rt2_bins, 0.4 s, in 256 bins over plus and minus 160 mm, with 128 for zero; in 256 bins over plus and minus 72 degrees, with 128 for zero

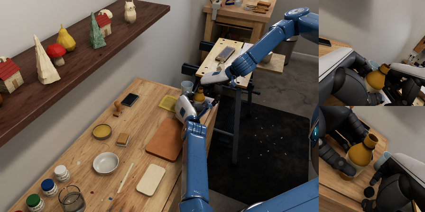R 586 -264 21, 1 0 -100, 100 -8 1, 25, tips 22 34 177, 22 99 178, 9 61 104, -14 58 92, -31 57 82. L 610 -184 75, -22 -91 -36, -96 27 -11, 42, tips 21 -35 176, 30 -98 178, 6 -100 177, -17 -98 172, -40 -98 155. Camera 390 727 835, 32 -68 -66, -90 -43 0

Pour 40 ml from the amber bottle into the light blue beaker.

0 125 123 148 128 128 128 204 128 127 128 128 128 128 128 128 128 128 127 129 128 127 130 138 127 148 131 127 128 204 128 128 128 128 128 128 128 128 128 128 128 128 128 128 128
